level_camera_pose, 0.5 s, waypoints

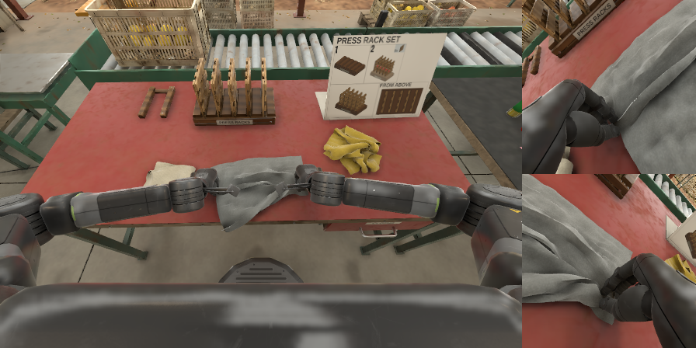R 131 598 317, 0 100 0, -5 0 100, 0, tips 15 43 125, 21 60 125, 4 56 126, -13 50 122, -27 53 109. L -155 599 305, 0 100 1, 4 1 -100, 0, tips 15 -41 126, 21 -55 126, 4 -47 126, -13 -47 121, -28 -49 109. Base. Head 0 57. Camera 1415, 0 85 53, 100 0 0
R533649329500600500495500600000t500500500i500500500m500500500r500500500l500500500 L461650326500600501504501400000t500500500i500500500m500500500r500500500l500500500 B500500500 E500500

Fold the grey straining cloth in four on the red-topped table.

R533651329500600500495500600000t506543472i499476489m501485493r500501500 L461651326500600500504500400000t506454471i497525487m502513491l500499500 E501500
